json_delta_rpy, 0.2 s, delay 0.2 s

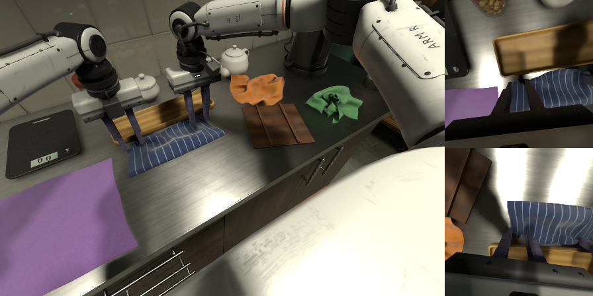R 565 -228 937, -1 0 -100, 6 100 0, 34. L 575 -25 937, 0 0 -100, -1 -100 0, 34. Base. Head -32 50. Camera 135 -41 1347, 54 -34 -77, -53 -85 0

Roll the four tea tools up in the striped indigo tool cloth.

{"right": {"position": {"x": 4.2, "y": -3.7, "z": 5.4}}, "left": {"position": {"x": 3.9, "y": 3.8, "z": 5.1}}}
